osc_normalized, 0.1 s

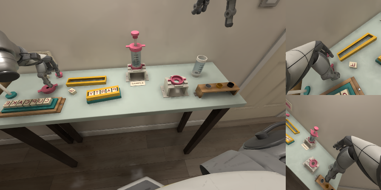R 439 -352 337, 0 0 -100, 100 0 0, 104, tips 9 -10 133, 25 112 135, 7 113 135, -11 113 131. L 664 192 82, -4 -1 -100, -96 27 3, 41, tips 12 -12 134, 16 -90 135, 7 -47 80, -11 -43 71. Base. Camera 128 -28 448, 62 -24 -75, -35 -94 0

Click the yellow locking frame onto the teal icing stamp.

[0.001, -0.002, -0.001, 0.000, 0.000, 0.000, -1.00, 0.000, 0.000, 0.000, 0.000, 0.000, 0.000, 0.000, 0.000, 0.000, 0.000, 0.000, 0.000, 0.034, -0.144, -0.018, 0.000, 0.000, 0.000, 0.20, 0.000, 0.000, 0.000, 0.000, 0.000, 0.000, 0.000, 0.000, 0.000, 0.000, 0.000, 0.000, 0.000, 0.000, 0.000]
